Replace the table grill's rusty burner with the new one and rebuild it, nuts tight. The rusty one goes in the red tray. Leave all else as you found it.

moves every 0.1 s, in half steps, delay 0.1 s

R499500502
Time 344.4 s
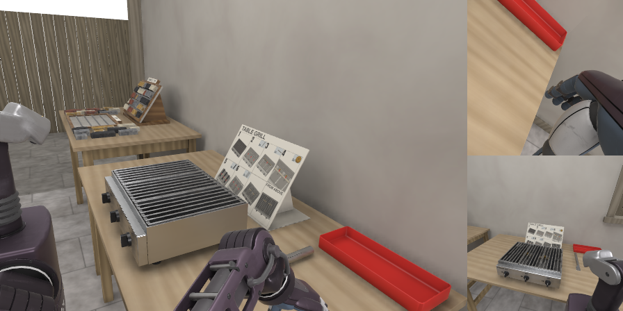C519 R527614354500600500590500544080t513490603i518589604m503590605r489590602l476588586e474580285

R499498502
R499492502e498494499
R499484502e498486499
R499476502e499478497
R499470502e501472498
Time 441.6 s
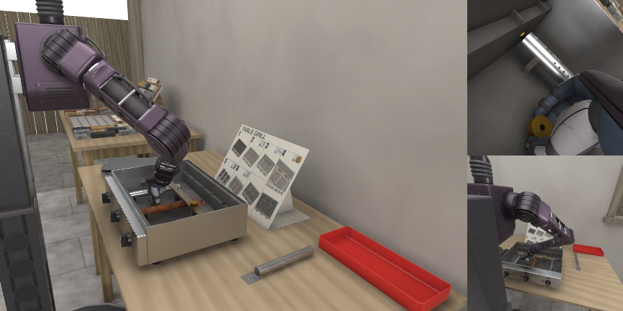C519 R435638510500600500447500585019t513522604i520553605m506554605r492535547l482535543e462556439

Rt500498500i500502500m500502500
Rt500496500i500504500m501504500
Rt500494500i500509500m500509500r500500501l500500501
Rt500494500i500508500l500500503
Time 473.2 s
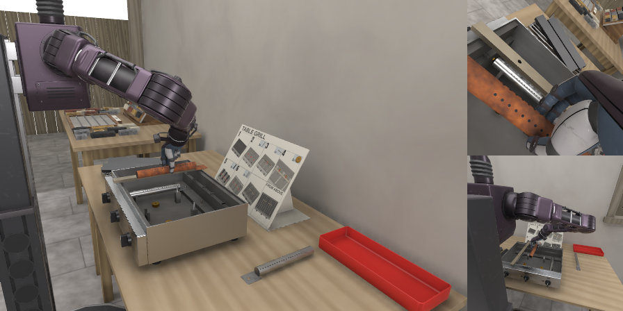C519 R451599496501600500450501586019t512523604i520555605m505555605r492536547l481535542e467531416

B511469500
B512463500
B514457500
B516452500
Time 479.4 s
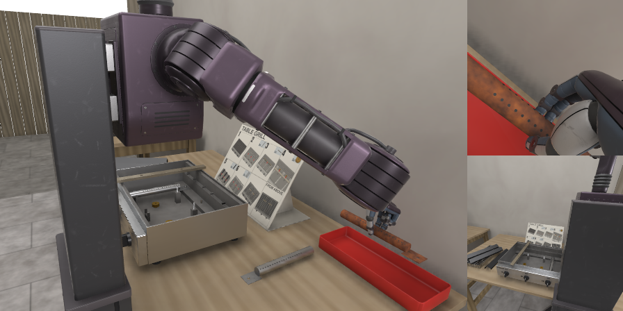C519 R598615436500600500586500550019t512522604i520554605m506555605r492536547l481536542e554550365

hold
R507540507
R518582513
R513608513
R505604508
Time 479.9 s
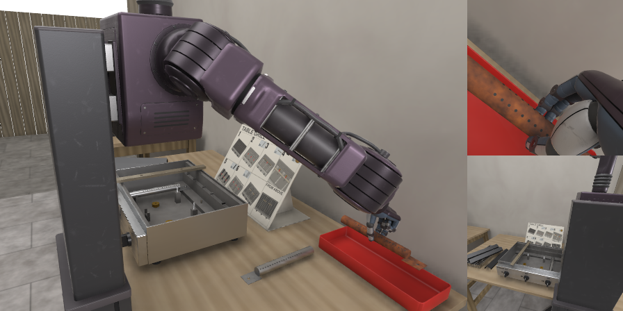C519 R600623437500600500586500550019t512522604i520554605m506555605r492536547l481536542e552554369

R497582501
R497554498
R497528498
R497510501498500499500
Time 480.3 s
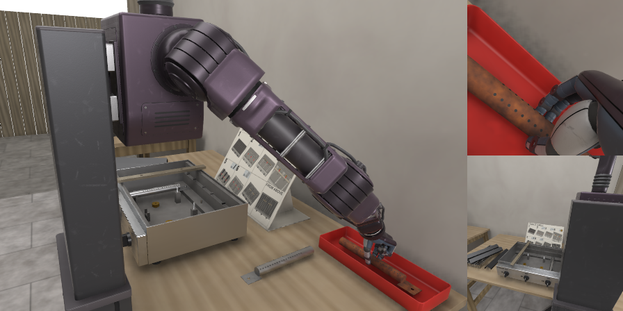C519 R601640438499600500586500550019t512522604i520554605m506555605r492536547l481536542e548561379

R499500502
hold
hold
hold
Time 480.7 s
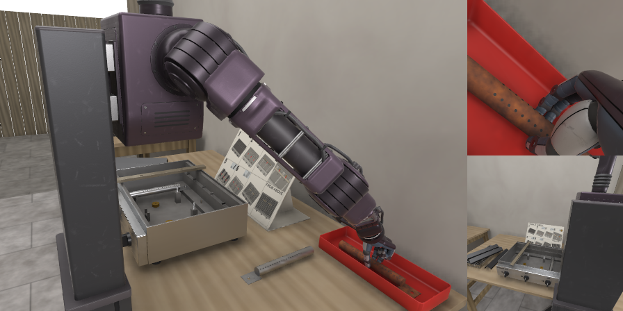C519 R601642438500600500586500551019t512522604i520554605m506555605r492536547l481536542e547561381

R497498501t501517495i498491497m499492497
Rt500506499i499497499m500497499
Rt500499500i500501500m500501500
Rt500497500i501503500m500503500
Rt500496500i501505500m500505500
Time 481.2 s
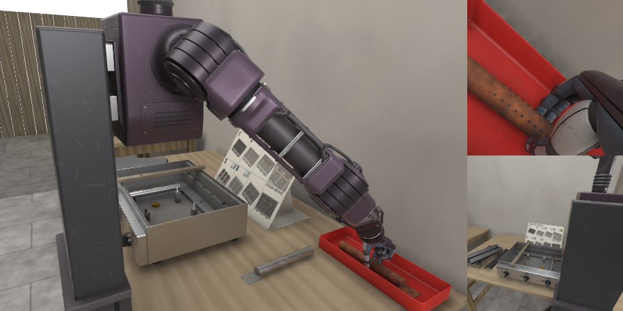C519 R601642438500600500586500550023t512521605i520556605m506556605r492536547l481536542e547562381

Rt500492500i500509500m500509500r500500503l500499503
Rt500494500i500507500m500507500r500499503l501497503
Rt500497500m500504500r500498506l500499503
Rr500500504l501498503
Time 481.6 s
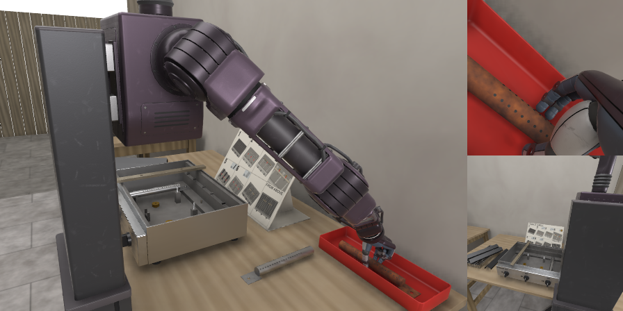C519 R601642438500600500586500551037t512514605i520564605m506564605r492535549l482534545e547561381

Rr500500503l500499504
R497492501r500500502e508492495
R497454501r500499502
R499414502r500500502
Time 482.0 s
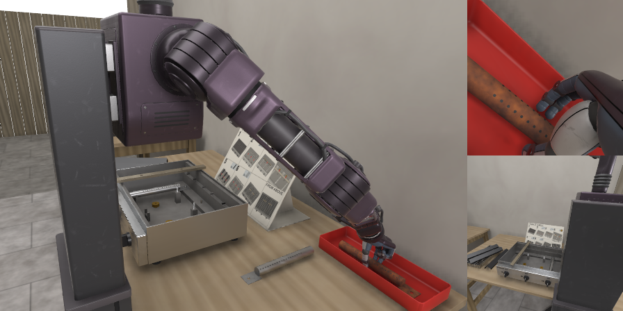C519 R601641438500600500586500550038t512514605i520564605m506564605r492534554l482532549e547561381

R498390499l501500501
R497388501r500500501
R488404504500494500500
R481422507500486500500e520458468
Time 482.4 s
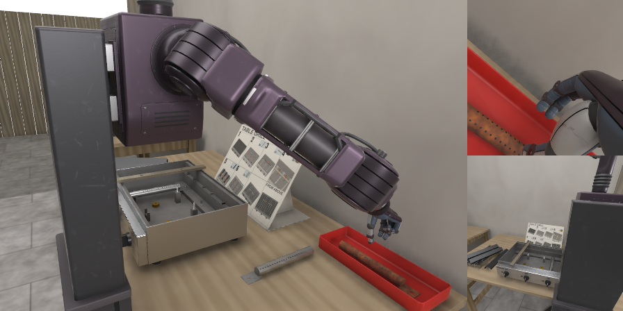C519 R601619438500600500586500551038t512514605i520564605m506564605r492534555l482532550e553553370

R479448508499474502500
R480470506499466502500
R480482506502462501500
R480486506502462501500
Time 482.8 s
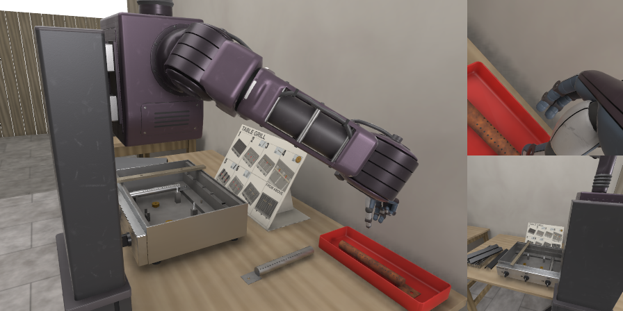C519 R597610440500600500575500566038t512514605i520564605m506564605r492534555l483532550e556546364

R477488507500462500500
R476488509500462500500
R474488508500462500500
R474486508500462500500
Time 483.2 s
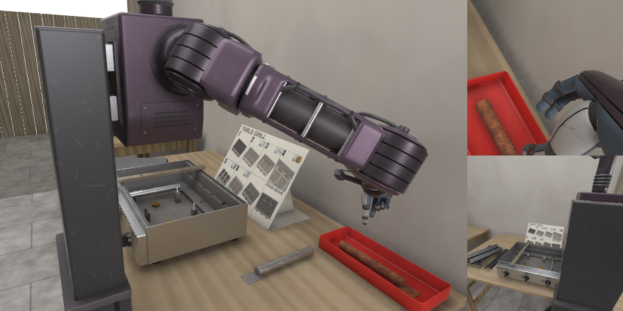C519 R592608441500600500554500584038t512514605i520564605m506564605r492534555l483532550e557542362

R473488509500462500500
R475488510500462500500
R473488509499460502500
R474488508499460502500
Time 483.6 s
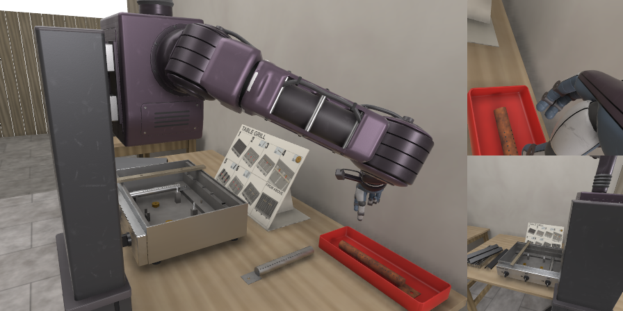C519 R588605442500600500530500595038t512514605i520564605m506564605r492534555l483532550e559539362

R472488506500460500500
R473488509500462500500
R473488509500462500500
R473488509500462500500e504496512
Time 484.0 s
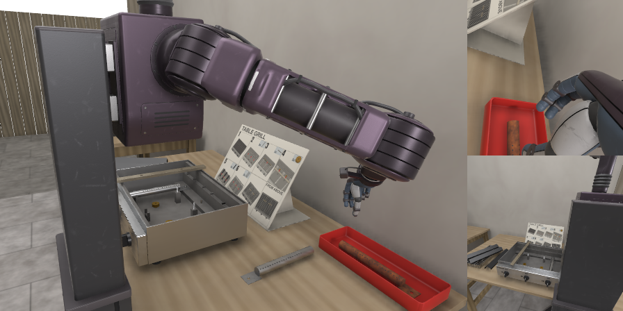C519 R583603444500600500502500600038t512514605i520564605m506564605r492534555l483532550e559538363

R474488508500460500500e503496511
R474488508500460500500e504498517
R474490508500462500500
R473488509500462500500
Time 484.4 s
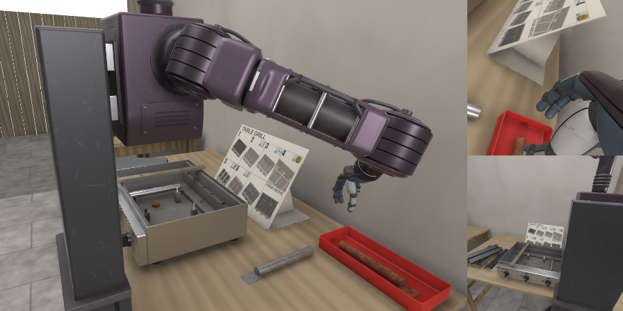C519 R578601445500600500474500597038t512514605i520564605m506564605r492534555l483532550e560537366

R474488508500462500500
R476488509500464500500
R484492507500478500500
hold
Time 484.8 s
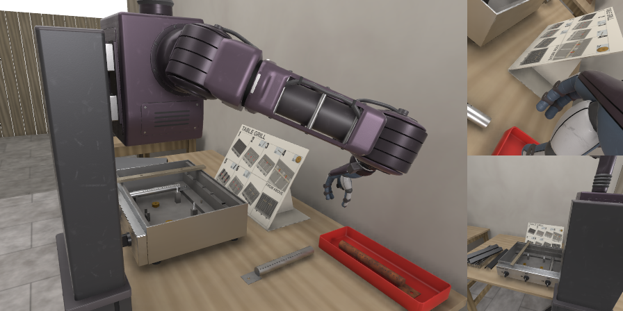C519 R573599447500600500451500587038t512514605i520564605m506564605r492534555l483532550e560538370

hold
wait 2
B499500500
B492504500
B480510500
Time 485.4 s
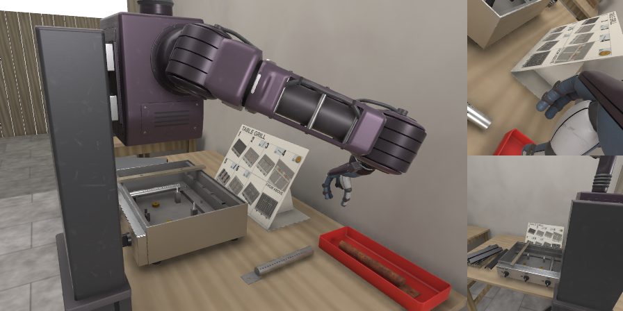C519 R573599447500600500450500587038t512514605i520564605m506564605r492534555l483532550e560538370

R491496499498498499500 B467517500
B456522500
B451524500
B450524500
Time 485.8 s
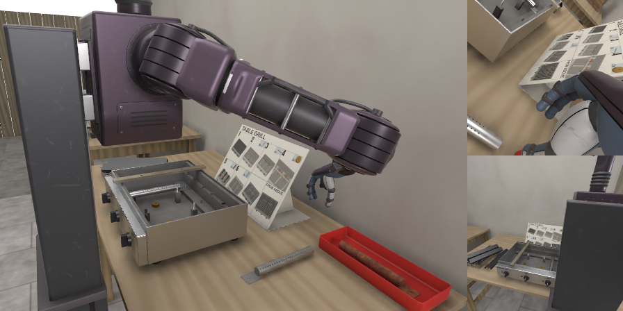C519 R559599446500600500449500586038t512514605i520564605m506564605r492534555l483532550e546537369

B454522500
B462519499
B475513499
B489506500
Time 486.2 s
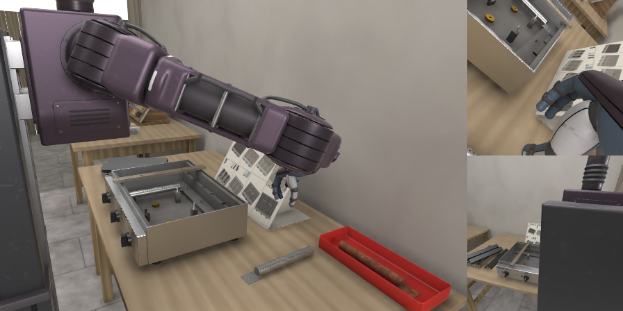C519 R536598444500600500449500586038t512514605i520564605m506564605r492534555l483532550e524538368

hold
hold
hold
hold
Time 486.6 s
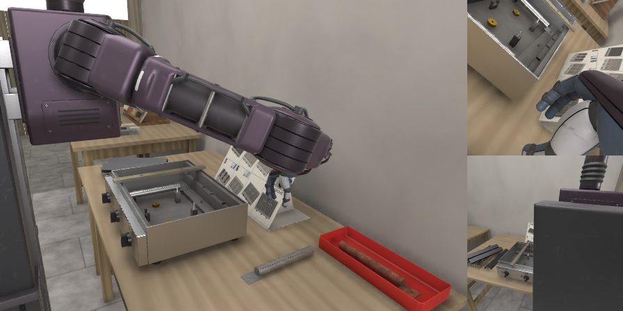C519 R534599444500600500449500586038t512514605i520564605m506564605r492534555l483532550e521538368

hold
R493542500
R496586500
R496608500
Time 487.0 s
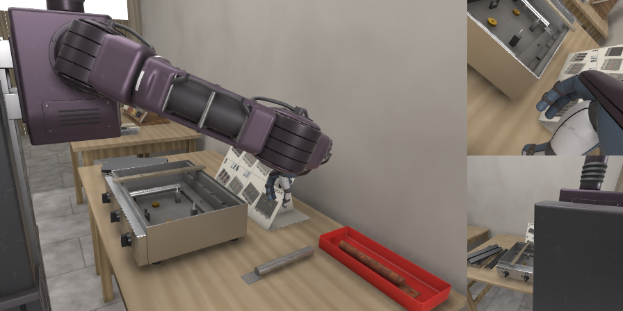C519 R533601444500600500449500586038t512514605i520564605m506564605r492534555l483532550e520539368

R494602501
R493566500
hold
hold
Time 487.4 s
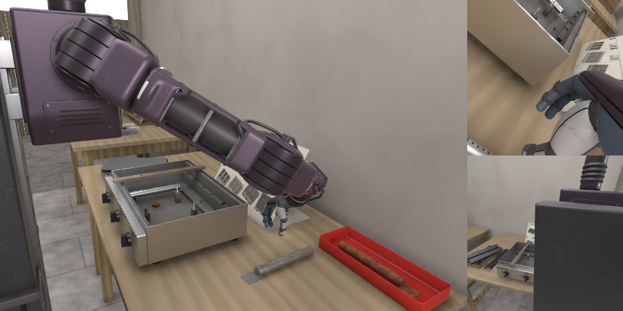C519 R532621444499600499449500586038t512514605i520564605m506564605r492534555l483532550e516550374

hold
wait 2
R499498502
hold
hold
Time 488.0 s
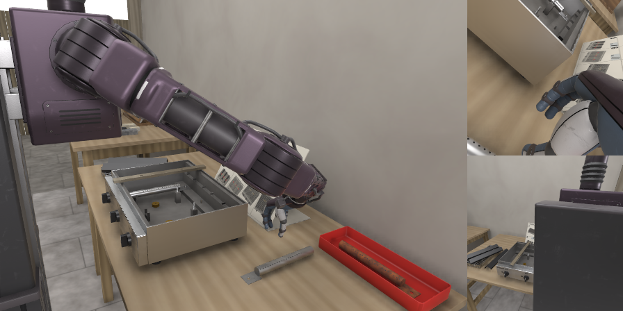C519 R532621444500600500449500586038t512514605i520564605m506564605r492534555l483532550e516550374

hold
R497504501
R497518501e503512499
R497532501e504528498
R500536500e502538497
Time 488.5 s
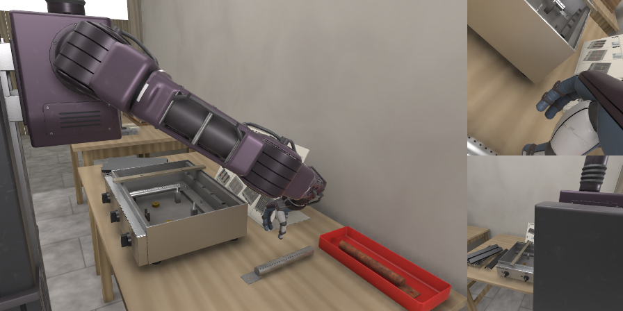C519 R532624444500600500449500586038t512514605i520564605m506564605r492534555l483532550e516551374

R500528500e499532497
R497514501
hold
hold
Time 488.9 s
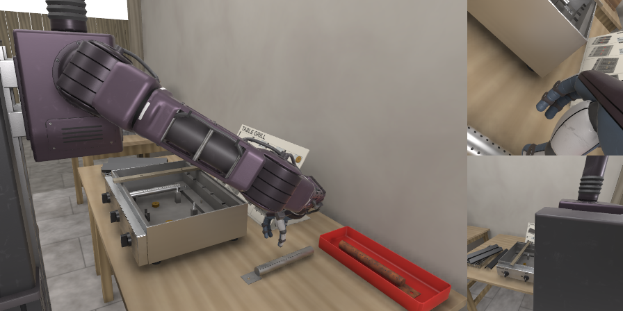C519 R533628444500600500449500586038t512514605i520564605m506564605r492534555l483532550e516557374

hold
hold
R527506484501498498500
R549518469501494498500
R539542475
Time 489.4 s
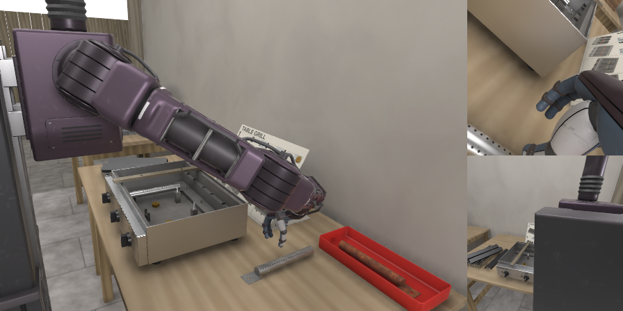C519 R534629443500600500449500586038t512514605i520565605m506564605r492534555l483532550e516557374

R515562491
R500562500
R497548501
R497526501
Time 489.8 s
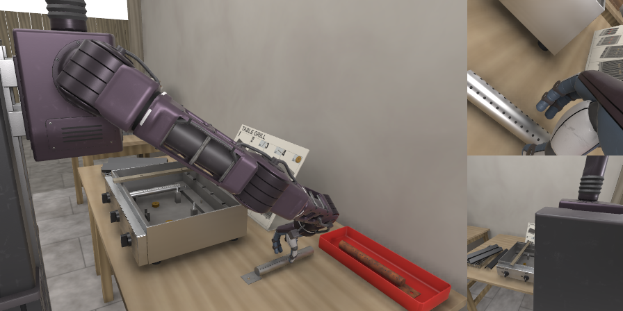C519 R540639439500600500447500585038t512514605i520564605m506564605r492534555l483532550e512562384

hold
hold
Rt501505500i499495500m500495500
hold
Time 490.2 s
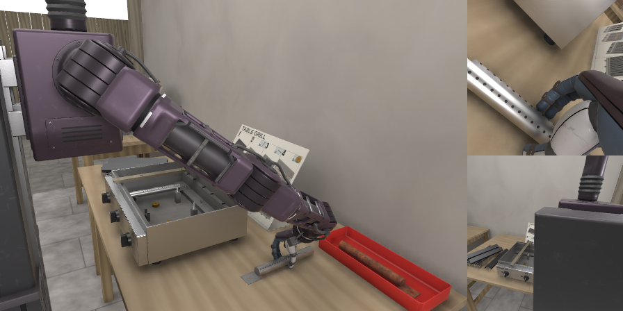C519 R540643439500600500447500585038t512514605i520565605m506564605r492534555l483532550e510564387

Rt500505500i500495500m500495500
Rt500505500i500495500m500495500
Rt500504500i500495500m500495500
Rt500505500i500495500m500495500
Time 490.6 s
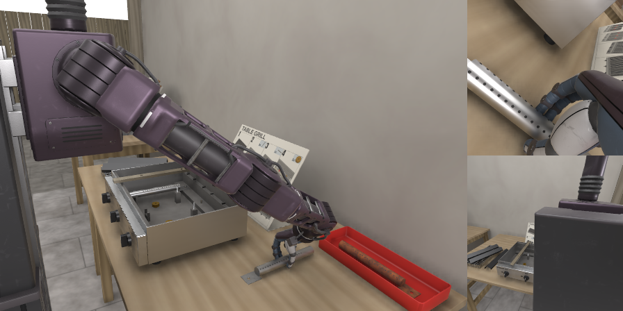C519 R540643439501600500447500585026t513520605i520559605m506558605r492534555l483532550e510564387

Rt500502500m500499500
Rt501508498i500496499m499496498r500500499
Rt501517495i499493498m499492497r500500497l500500498
Rt502523492i498489496m499489495
Rl501500498
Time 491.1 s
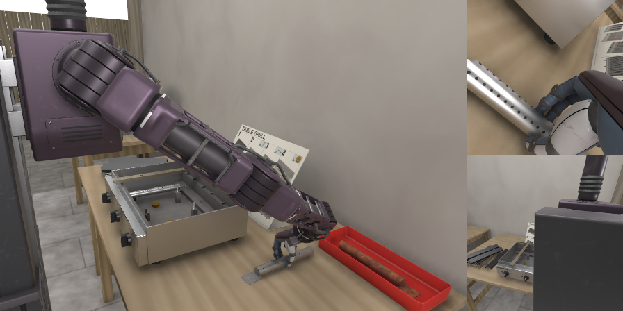C519 R540643439501600500447500585020t513523604i520555606m505556605r492534554l482532549e510564387

Rt502522492i498488496m500488495r500500498l501500498
R497498501r500500498
Rm500489496r500500498l500500498
hold
Rr499500498l500500498
R497486501
R499464502500502500500
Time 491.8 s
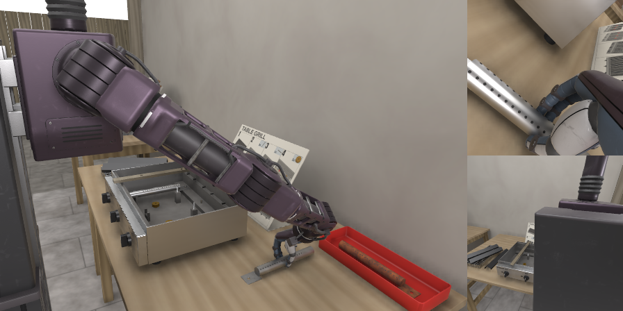C519 R540643439501600500447500585019t513523604i519555605m506555605r492534550l483532545e510564387

R500436500500510500500r500501498l500501499e529468434
R498414499500524500500e535452413
R496400500500534500500
R496396500502536501500
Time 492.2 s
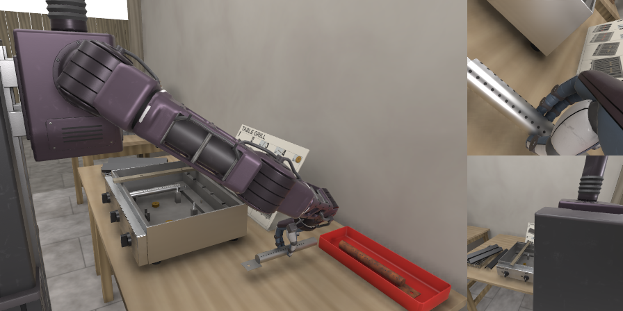C519 R540632439501600500454501589019t513523604i519555605m506555605r492534548l482533544e515558375

R494396501502536501500
R492400502501538503500
R487416502499538502500
R478444501500538500500
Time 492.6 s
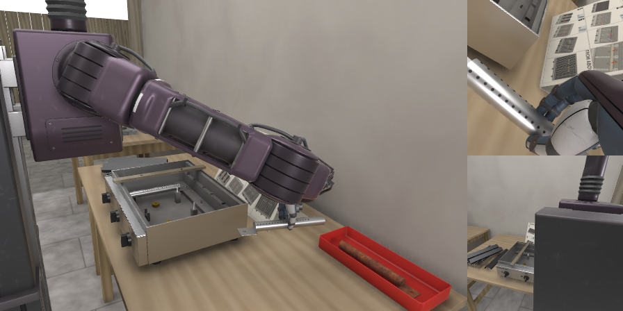C519 R540611439501600500479500598019t513523604i519555605m506555605r492534548l482533544e520546361

R473466502500538500500e502470471
R470482503501538503500e499482478
R468488502501536503500
R464494501500538500500
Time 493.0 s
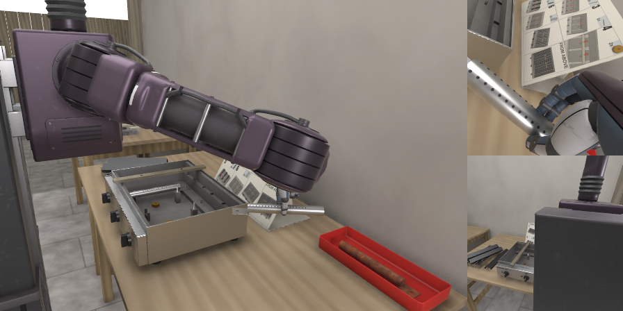C519 R535603439501600499505500600019t513523604i519555605m506555605r492534548l482533544e520540355

R461496502500538500500
R463496503500538500500
R464496501500538500500
R464496501500538500500
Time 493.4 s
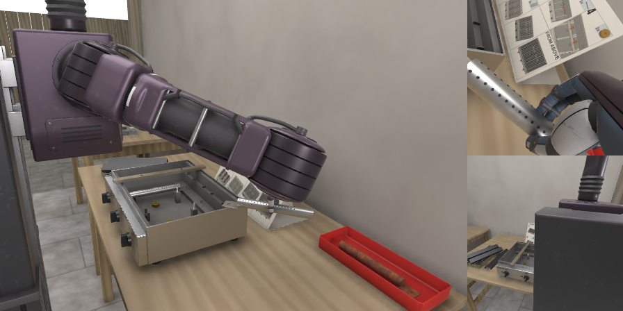C519 R528602439500600499531501595019t513523604i519555605m506555605r492534548l482533544e518543352

R463496503500538500500
R463496503500538500500
R463496503500536500500
R464496501500536500500
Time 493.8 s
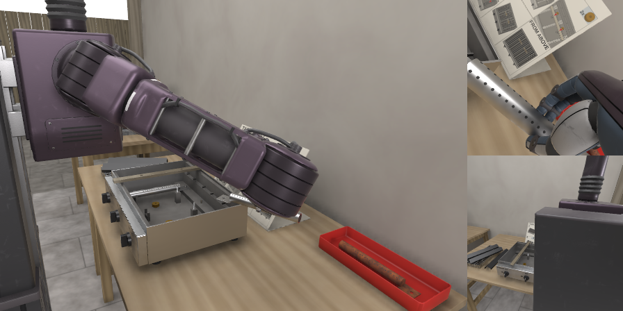C519 R521601439500600500556500583019t513523604i519555605m506555605r492534548l482533544e516548353

R470496503500538500500e496524526
R483498501500538500500e499516528
R491500504500538500500e526468542
R494500506499538502500e552406568
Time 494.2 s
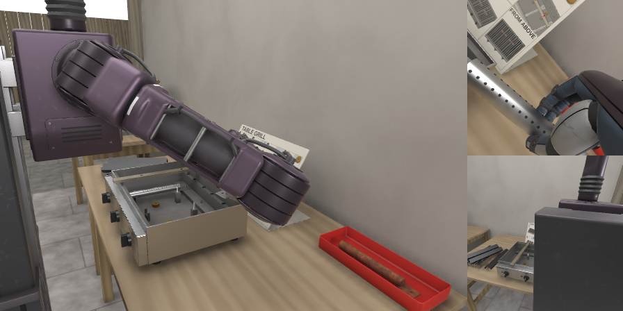C519 R516601439500600500576500565019t513523604i519555605m506555605r492534548l482533544e516553358

R498498503499542502500e558360600
R501498498497548501500e542348622
R504496498498554499500e516370625
R504496498498564499500
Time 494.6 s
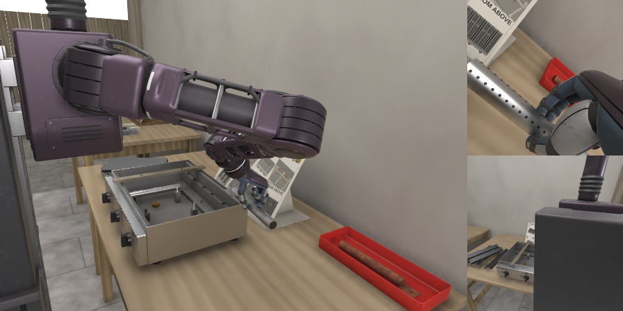C519 R515601440499600500591501541019t513523604i519555605m506555605r492534548l482533544e525530377

R501496498498570499500
R498498499497572501500e470436609
R496496502497572501500e470456587
R493498503499572502500e473474566
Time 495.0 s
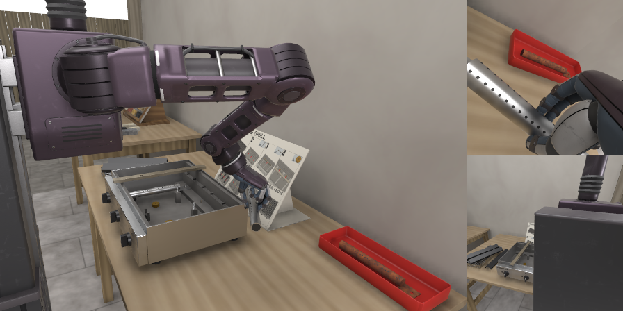C519 R516601439500600500600500495019t513523604i519555605m506555605r492534548l482533544e522514399

R493498503499566502500e478488547
R494498501500540500500
R494500501
hold
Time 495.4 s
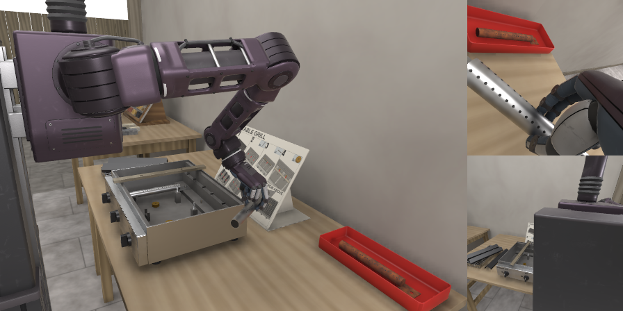C519 R516601440500600500589500454019t513523604i519555605m506555605r492534548l482533544e518510409

R497500501499500502500
R497498501
hold
hold
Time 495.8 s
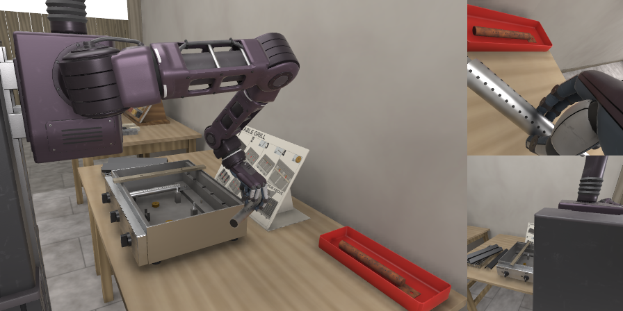C519 R516601440499600500588500453019t513523604i519555605m506555605r492534548l482533544e518511409

B500502499
B498507496
B495514492
B492521488
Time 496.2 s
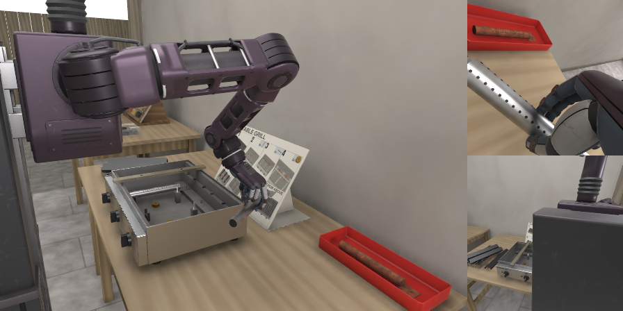C519 R515601440499600500588501452019t513523604i519555605m506555605r492534548l482533544e517511410

B490528484
B488535480
B486540477
B484546474
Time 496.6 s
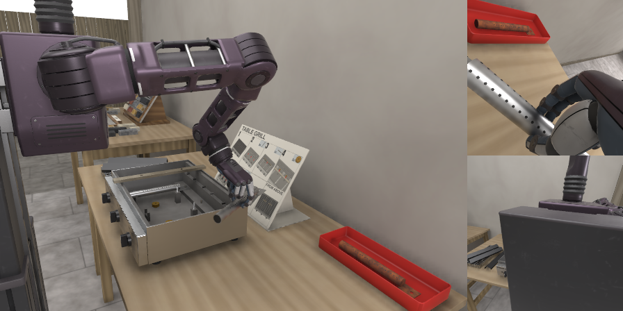C519 R506601444499600500585500448019t513523604i519555605m506555605r492534548l482533544e508511413

B483551471
B482556468
R495498504 B481559466
B479563464
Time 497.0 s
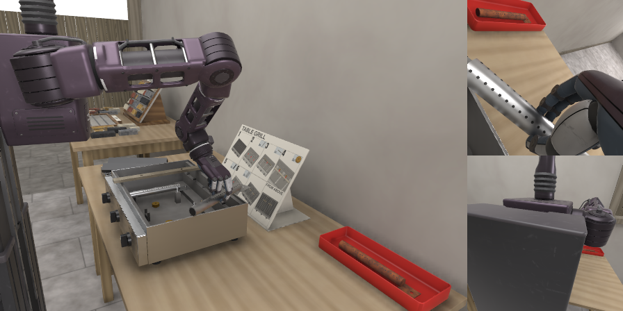C519 R491601451499600500580500440019t513523604i519555605m506555605r492534548l482533544e491511420

B478565463
B479566463
B479567462
B478568461
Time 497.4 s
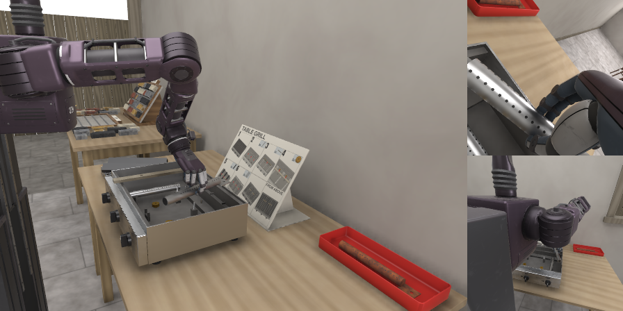C519 R474601463499600500573500431019t513523604i519555605m506555605r492534548l482533544e471511432

B478566462
B478566463
B479564464
B480561465
